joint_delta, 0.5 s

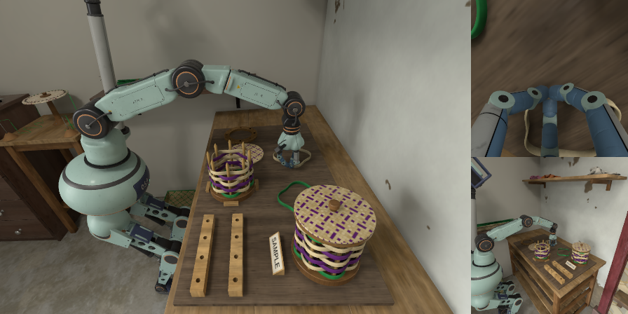R joints 0 56 48 0 65 -112, 652 2 30, 1 1 -100, -37 93 0, 1, tips 0 -9 145, 7 3 144, -8 5 146. Torso joints 177. Base. Camera 509 -745 591, -8 82 -56, 100 3 -9

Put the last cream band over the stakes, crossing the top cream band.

R505458532501510495499t500508496i490497494m514490490 B500500500
